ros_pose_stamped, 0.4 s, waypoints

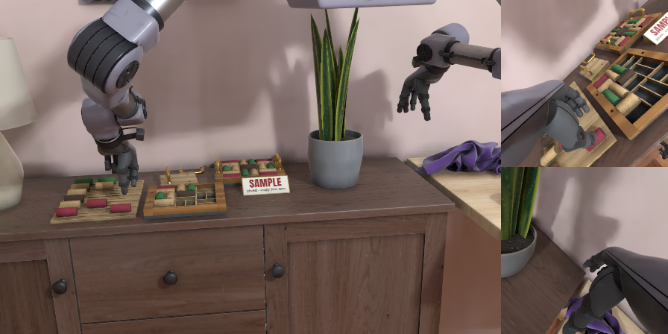R 301 -328 185, 0 1 -100, 100 0 0, 96, tips 15 -12 123, 26 105 124, 5 106 125, -16 106 122, -40 102 103. L 309 445 73, 0 2 -100, -94 33 1, 36, tips 15 -21 124, 23 -73 125, 5 -72 125, -11 -40 66, -27 -38 59. Base. Camera -1003 505 499, 92 -26 -29, -28 -96 -3
right_pose: {position: {x: 0.3010, y: -0.3280, z: 0.1852}, orientation: {x: -0.706, y: -0.708, z: -0.006, w: 0.004}}
right_gripper: {position: 0.0960}
right_thumb: {thumb_x: 0.0150, thumb_y: -0.0120, thumb_z: 0.1231}
right_index: {index_x: 0.0259, index_y: 0.1054, index_z: 0.1244}
right_middle: {middle_x: 0.0050, middle_y: 0.1063, middle_z: 0.1253}
right_ring: {ring_x: -0.0161, ring_y: 0.1062, ring_z: 0.1217}
right_little: {little_x: -0.0397, little_y: 0.1020, little_z: 0.1032}
left_pose: {position: {x: 0.3088, y: 0.4453, z: 0.0732}, orientation: {x: -0.580, y: 0.815, z: 0.007, w: 0.003}}
left_gripper: {position: 0.0361}
left_thumb: {thumb_x: 0.0149, thumb_y: -0.0213, thumb_z: 0.1243}
left_index: {index_x: 0.0228, index_y: -0.0725, index_z: 0.1252}
left_middle: {middle_x: 0.0050, middle_y: -0.0723, middle_z: 0.1249}
left_ring: {ring_x: -0.0113, ring_y: -0.0401, ring_z: 0.0657}
left_little: {little_x: -0.0271, little_y: -0.0378, little_z: 0.0594}
base: {forward: 0.0000, left: 0.0000, turn_left: 0.000}

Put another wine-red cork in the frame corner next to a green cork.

right_pose: {position: {x: 0.3010, y: -0.3285, z: 0.1854}, orientation: {x: -0.706, y: -0.708, z: -0.006, w: 0.005}}
left_pose: {position: {x: 0.3017, y: 0.4666, z: 0.0425}, orientation: {x: -0.638, y: 0.770, z: -0.001, w: -0.001}}
left_gripper: {position: 0.0360}
left_thumb: {thumb_x: 0.0148, thumb_y: -0.0214, thumb_z: 0.1243}
left_index: {index_x: 0.0231, index_y: -0.0718, index_z: 0.1252}
left_middle: {middle_x: 0.0050, middle_y: -0.0718, middle_z: 0.1249}
left_ring: {ring_x: -0.0114, ring_y: -0.0401, ring_z: 0.0658}
base: {forward: -0.0001, left: 0.0002, turn_left: 0.000}
